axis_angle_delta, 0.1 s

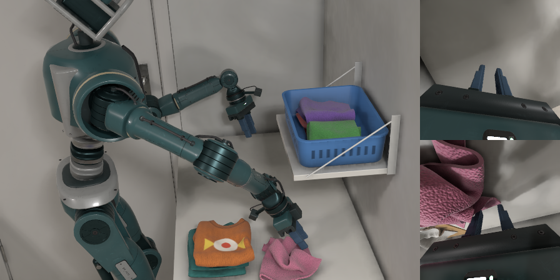R 511 -349 786, 47 -21 -86, 40 91 0, 33. L 543 180 868, 24 -28 -93, -75 -66 0, 24. Base. Camera -25 -1564 1845, 20 85 -48, 96 -27 -8

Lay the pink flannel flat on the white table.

right position: 0.0 0.0 -0.2; rotation: -0.23 0.04 -0.97 0.2
left position: 0.0 0.0 0.0
base: 0.0 0.0 0.0
